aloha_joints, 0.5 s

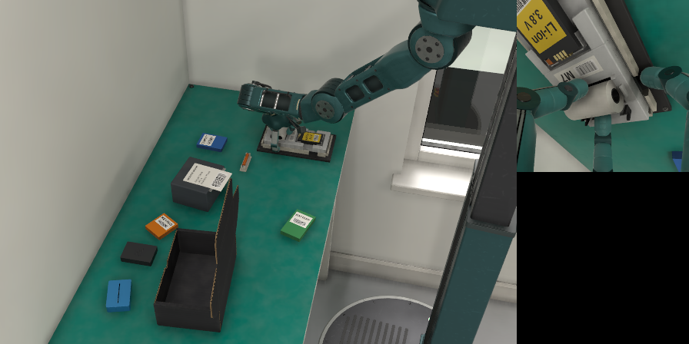R joints 15 36 42 -47 -101 -42, 487 -241 44, 3 -34 -94, 83 53 -17, 50, tips 0 -26 152, 43 25 152, -21 12 152. Torso joints 812. Base. Camera 53 1259 1340, 23 -69 -68, -95 -32 0
[0.265, 0.625, 0.726, -0.816, -1.769, -0.728, 0.34, 0.000, -0.026, 0.152, 0.043, 0.025, 0.152, -0.021, 0.012, 0.152, 0.812, 0.000, 0.000, 0.000]

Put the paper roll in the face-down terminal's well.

[0.266, 0.630, 0.713, -0.815, -1.763, -0.723, 0.35, 0.000, -0.027, 0.152, 0.043, 0.025, 0.152, -0.022, 0.013, 0.152, 0.812, 0.000, 0.000, 0.000]
